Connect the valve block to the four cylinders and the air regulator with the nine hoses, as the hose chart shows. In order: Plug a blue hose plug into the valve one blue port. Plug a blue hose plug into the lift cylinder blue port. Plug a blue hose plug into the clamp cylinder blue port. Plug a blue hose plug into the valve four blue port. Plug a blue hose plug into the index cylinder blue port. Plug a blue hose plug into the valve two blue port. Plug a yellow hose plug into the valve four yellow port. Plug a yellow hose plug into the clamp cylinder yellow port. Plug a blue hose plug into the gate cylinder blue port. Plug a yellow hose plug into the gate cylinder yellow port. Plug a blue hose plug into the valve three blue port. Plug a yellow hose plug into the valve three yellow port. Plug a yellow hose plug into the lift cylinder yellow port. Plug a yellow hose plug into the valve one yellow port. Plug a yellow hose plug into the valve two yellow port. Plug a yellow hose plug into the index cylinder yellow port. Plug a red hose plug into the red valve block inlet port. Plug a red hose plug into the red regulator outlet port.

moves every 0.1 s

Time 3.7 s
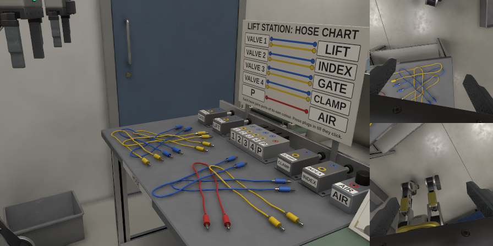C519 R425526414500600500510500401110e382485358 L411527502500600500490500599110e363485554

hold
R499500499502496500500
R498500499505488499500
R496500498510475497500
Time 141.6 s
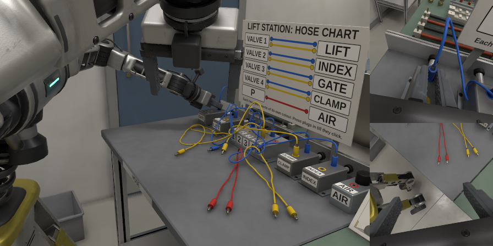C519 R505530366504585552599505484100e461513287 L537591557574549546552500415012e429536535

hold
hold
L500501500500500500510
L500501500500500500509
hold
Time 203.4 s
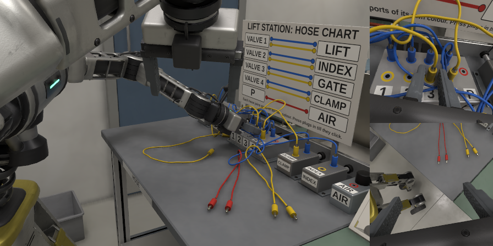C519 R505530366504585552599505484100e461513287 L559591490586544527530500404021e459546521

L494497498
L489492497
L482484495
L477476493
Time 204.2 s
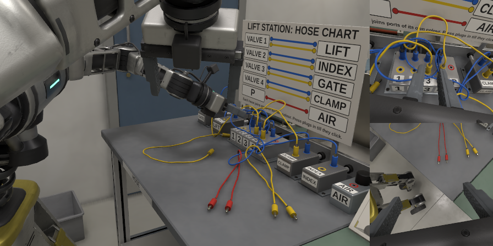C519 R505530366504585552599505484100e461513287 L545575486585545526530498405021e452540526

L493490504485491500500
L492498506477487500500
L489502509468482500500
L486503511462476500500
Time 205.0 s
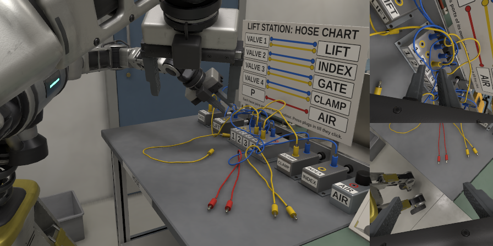C519 R505530366504585552599505484100e461513287 L535574493570568522572435475021e444540530

L484503512464463503500
L484503511466462503500
L484502511468461503500
L484502512469459504500
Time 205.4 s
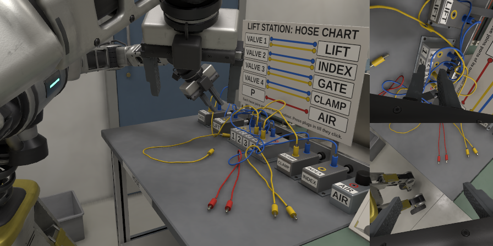C519 R505530366504585552599505484100e461513287 L528575498555581518567444548021e440540532

L484502512471458505500e496496502
L484502512473457505500
L484501511476456505500
L484501510478456506500
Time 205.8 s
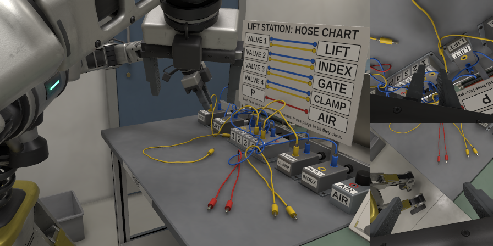C519 R505530366504585552599505484100e461514288 L521575503539591513522477595021e438539532

L486501510482460506500
L489505508487467506500
L492515505491476504500
L495525503494485503500
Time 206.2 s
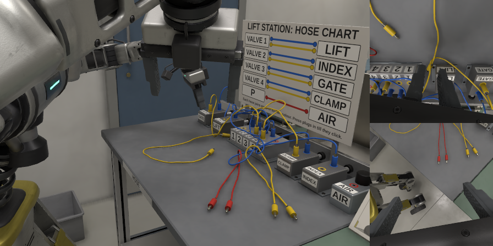C519 R505530366504585552599505484100e461514288 L516578507526596509474498597021e438540533

L497532502497492502500
L499534501
L499529501
L499521500
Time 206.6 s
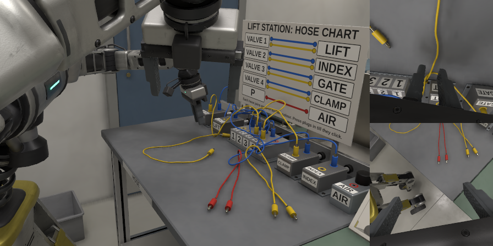C519 R505530366504585552599505484100e461514288 L515592507524597508467500594021e437544533

L500511500
hold
hold
L501500502
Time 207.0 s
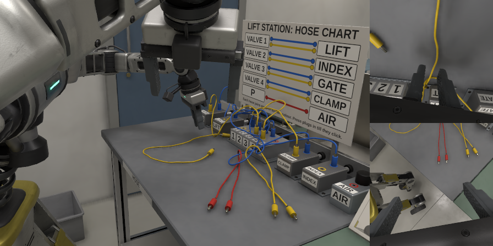C519 R505530366504585552599505484100e461514288 L515594507524597508467500595021e436544533

L502502504500500499500
L504508506
L505515507
L505519505
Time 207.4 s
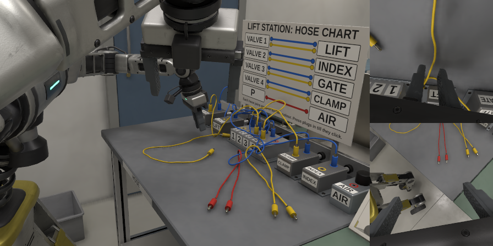C519 R505530366504585552599505484100e461514288 L517598510525597508467500595021e436545533

L505519503e502502499
L504516501
L502511501
L500507500
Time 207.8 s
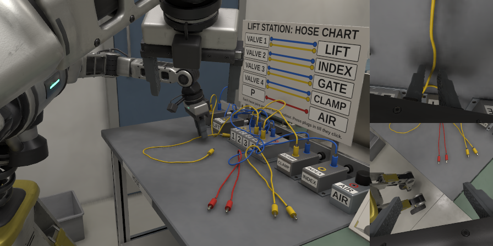C519 R505530366504585552599505484100e461514287 L518605510524597508467500595021e437546532

hold
L500500500
L500500500500500500479
hold
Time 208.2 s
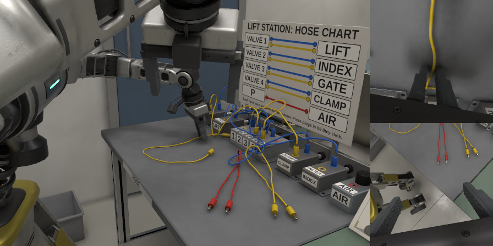C519 R505530366504585552599505484100e461514287 L518605511525597508467500595003e437547532

hold
hold
hold
hold
L499496500
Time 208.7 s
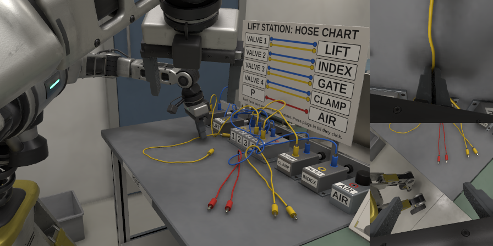C519 R505530366504585552599505484100e461514287 L518605510525597508467500595003e437547532

L498492499
L492489497
L484490494
L477493492
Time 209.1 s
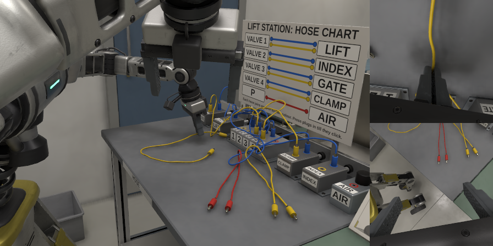C519 R505530366504585552599505484100e461514287 L515601509525597508467500595003e435545533

L472498490
L470500490
L471500489500500500500
L471500489
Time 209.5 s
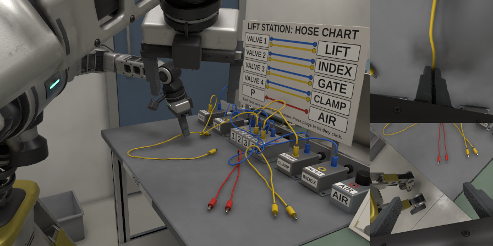C519 R505530366504585552599505484100e461514287 L502601505525596509467500595003e426542535

L473500490
L480501493
L488501496
L495500498
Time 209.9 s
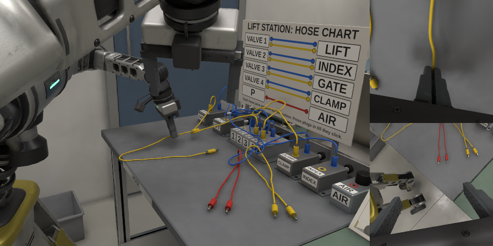C519 R505530366504585552599505484100e461514287 L494601502525596509467500595003e419540536

hold
L500500500
hold
hold
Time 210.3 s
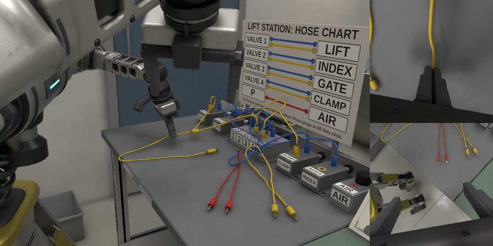C519 R505530366504585552599505484100e461514287 L493601501525596508467500595003e419540536

hold
hold
hold
L503494501
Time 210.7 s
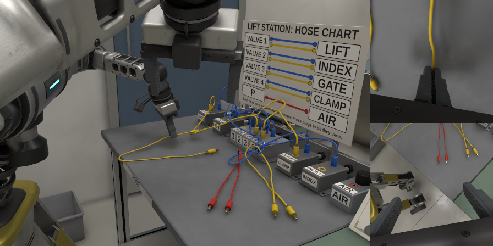C519 R505530366504585552599505484100e461514287 L493601502525596508467500595003e419540536

L506488503
L508483504
L507480503
L504481502
